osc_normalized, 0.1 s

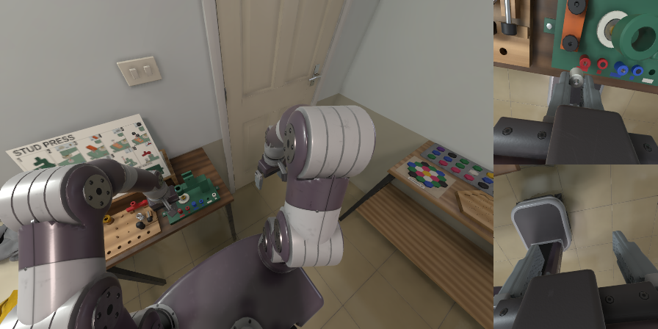R 276 -309 195, 0 0 -100, 0 -100 0, 94. L 426 74 89, 9 1 -100, 1 -100 -1, 18. Base. Camera 7 -40 738, 54 -33 -77, -52 -86 0

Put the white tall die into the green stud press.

[0.000, 0.000, 0.000, 0.000, 0.000, 0.000, -1.00, 0.006, -0.153, -0.018, 0.000, 0.000, 0.000, 0.79, 0.000, 0.000, 0.000]
